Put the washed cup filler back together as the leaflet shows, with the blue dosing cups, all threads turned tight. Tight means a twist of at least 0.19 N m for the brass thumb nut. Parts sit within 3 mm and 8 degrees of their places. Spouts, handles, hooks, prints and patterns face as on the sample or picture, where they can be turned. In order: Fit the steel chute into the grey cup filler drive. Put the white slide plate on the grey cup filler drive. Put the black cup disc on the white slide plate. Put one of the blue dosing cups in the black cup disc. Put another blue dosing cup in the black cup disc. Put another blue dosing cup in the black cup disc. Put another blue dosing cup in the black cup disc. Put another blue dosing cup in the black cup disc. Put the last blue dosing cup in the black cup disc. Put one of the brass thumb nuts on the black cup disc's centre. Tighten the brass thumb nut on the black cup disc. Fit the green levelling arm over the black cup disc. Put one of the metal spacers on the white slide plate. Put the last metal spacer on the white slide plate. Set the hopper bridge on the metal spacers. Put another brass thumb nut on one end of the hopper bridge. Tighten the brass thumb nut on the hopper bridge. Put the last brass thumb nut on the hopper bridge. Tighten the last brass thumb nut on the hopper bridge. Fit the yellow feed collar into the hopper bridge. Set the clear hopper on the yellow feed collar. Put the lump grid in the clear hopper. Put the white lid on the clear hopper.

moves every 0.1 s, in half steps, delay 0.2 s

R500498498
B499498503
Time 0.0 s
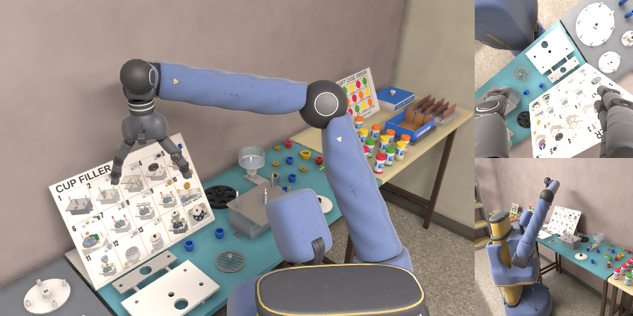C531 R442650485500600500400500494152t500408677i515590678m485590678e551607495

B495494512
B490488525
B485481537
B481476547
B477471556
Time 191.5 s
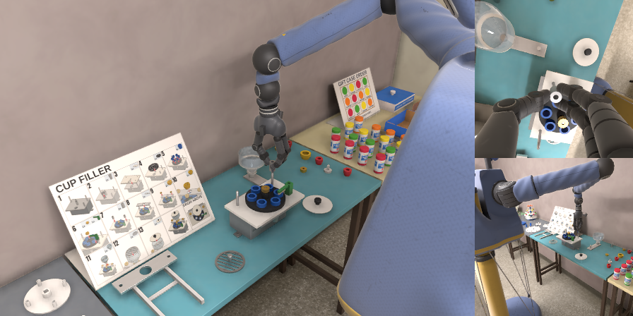C531 R526689562507600500582494443007t500484676i515514678m485514678e615560587

R500508496
R500508498
R500508498
R500508496
R500508496500500502500
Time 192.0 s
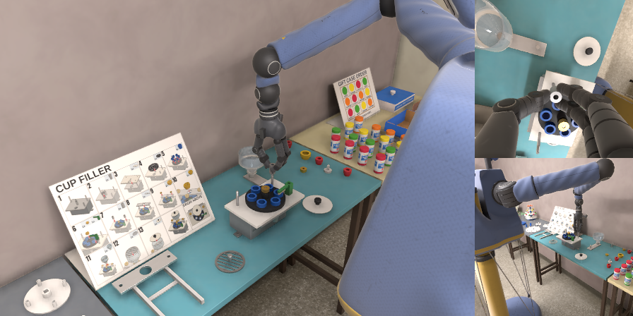C531 R526692562507600499582494443007t500484676i515514678m485514678e615562587

R500508496
R502508498
R500508498
R500508496
R500508496
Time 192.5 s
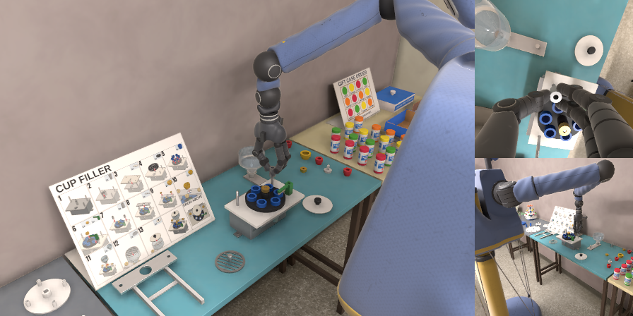C531 R526695562506600499582494443007t500484676i515514678m485514678e615564588

R500508496
R500508498e498502500
R500506498
R500506498
R500508496
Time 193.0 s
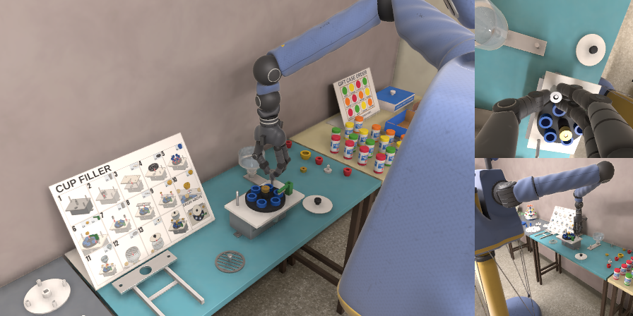C531 R526698561506600499582494443007t500484676i515514678m485514678e614564588

R500510498
R500508498
R500508498
R500506496
R500508496
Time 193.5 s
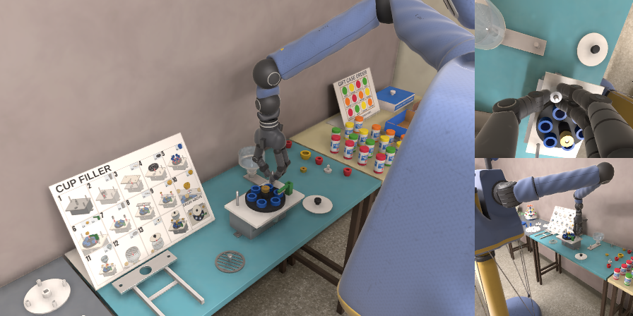C531 R526701562506600499582494443007t500484676i515514678m485514678e614567588

R500508498
R500508498
R500506496
R500504496
R500496498
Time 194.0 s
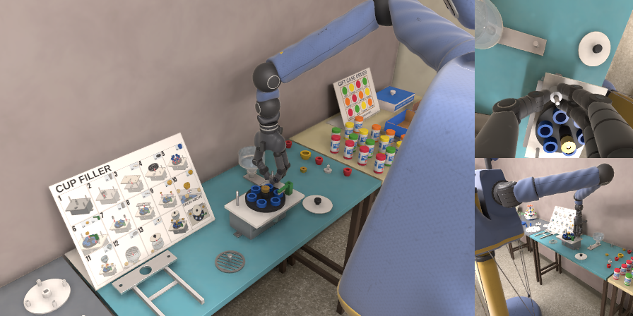C531 R526704561506600499582494443007t500484676i515514678m485514678e613568588

Ri500489495
R500498496
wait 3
Rt500509497i500490496m500493498
Rt500504498i500496498m500497499
Rt500499500i500501500m500501500
Rt500498500i500502500m500502500
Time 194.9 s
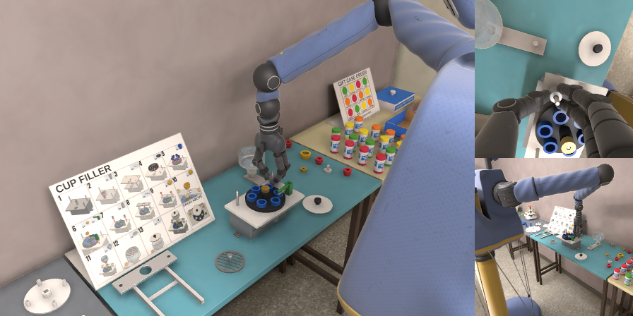C531 R526704561506600499582494443007t500484676i515514678m485514678e613568588

Rt500497500i500503500m500503500
Rt500496500i500503500m500504500
Rt500495500i500505500m500506500
Ri500505500
Ri500503500
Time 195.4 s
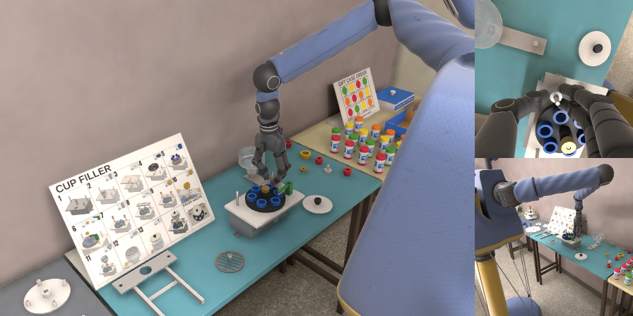C531 R526704561506600499582494443016t500480676i515518678m485518678e613568588

hold
hold
hold
R500480498
R500460500t500498500i500502500m500502500
R500444504500506500500
